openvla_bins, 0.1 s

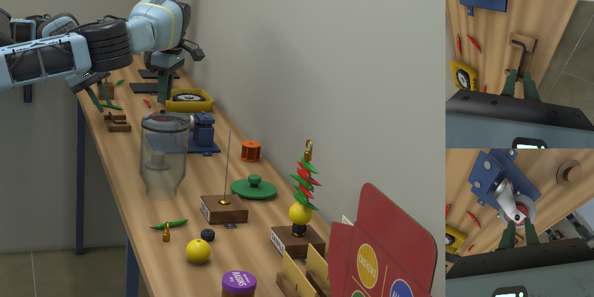R -147 -130 1863, -14 91 40, -33 34 -88, 20. L -321 -117 2015, 40 81 43, -87 48 -9, 17. Base. Camera 643, 8 -94 -33

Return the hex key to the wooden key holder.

129 123 123 130 148 142 47 132 134 131 128 128 128 38 128 128 128
